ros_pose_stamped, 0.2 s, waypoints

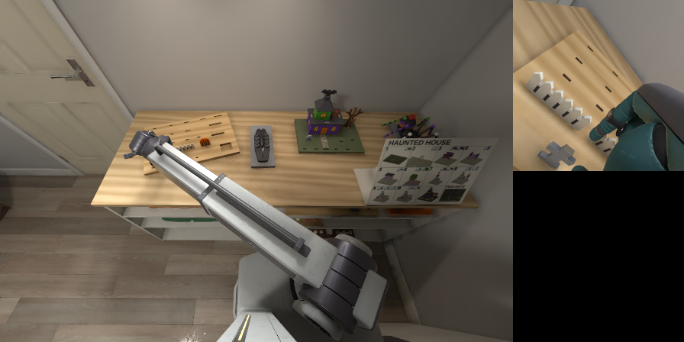R 569 589 93, 3 -8 -100, 96 29 0, 10, tips 21 27 123, 21 74 124, 5 29 74, -8 26 70, -18 29 63. Base. Head 0 57. Camera 23 173 799, 54 0 -84, 0 -100 0
pose: {position: {x: 0.5687, y: 0.5892, z: 0.0929}, orientation: {x: 0.594, y: 0.804, z: -0.023, w: 0.034}}
gripper: {position: 0.0096}
thumb: {thumb_x: 0.0213, thumb_y: 0.0268, thumb_z: 0.1225}
index: {index_x: 0.0208, index_y: 0.0738, index_z: 0.1238}
middle: {middle_x: 0.0051, middle_y: 0.0289, middle_z: 0.0739}
ring: {ring_x: -0.0080, ring_y: 0.0259, ring_z: 0.0700}
little: {little_x: -0.0177, little_y: 0.0287, little_z: 0.0634}
base: {forward: 0.0000, left: 0.0000, turn_left: 0.000}
head: {pan: 0.000, tilt: 1.000}

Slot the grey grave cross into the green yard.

pose: {position: {x: 0.5682, y: 0.5906, z: 0.0796}, orientation: {x: 0.590, y: 0.806, z: -0.025, w: 0.032}}
gripper: {position: 0.0090}
thumb: {thumb_x: 0.0213, thumb_y: 0.0269, thumb_z: 0.1225}
index: {index_x: 0.0208, index_y: 0.0733, index_z: 0.1237}
ring: {ring_x: -0.0084, ring_y: 0.0256, ring_z: 0.0685}
little: {little_x: -0.0165, little_y: 0.0288, little_z: 0.0652}
base: {forward: 0.0000, left: -0.0001, turn_left: 0.000}
